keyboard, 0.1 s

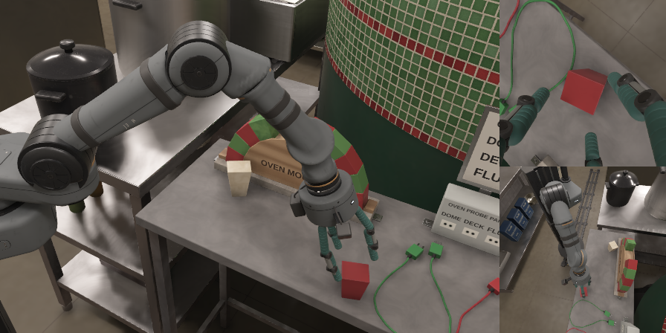R 225 718 624, 37 93 -6, -59 19 -78, 82. Base. Camera 819, 2 62 79, 100 -3 0

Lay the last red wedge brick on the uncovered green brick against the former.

> d6 f14 s1 x14
